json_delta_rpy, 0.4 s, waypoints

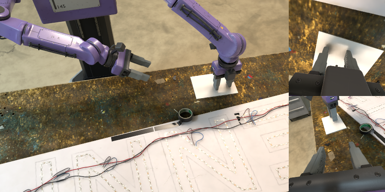R 495 245 105, 18 86 -47, 98 -21 0, 56. L 545 527 20, 0 0 -100, 12 -99 0, 41. Camera 1245 199 978, -59 2 -81, 13 99 -7

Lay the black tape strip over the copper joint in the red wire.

{"right": {"position": {"x": -0.3, "y": -0.8, "z": 0.6}, "rotation": {"roll": -0.3, "pitch": -0.3, "yaw": 0.6}}, "left": {"position": {"x": -20.0, "y": -0.7, "z": 63.8}, "rotation": {"roll": 0.2, "pitch": -0.8, "yaw": 0.4}, "grip": 0.57}}
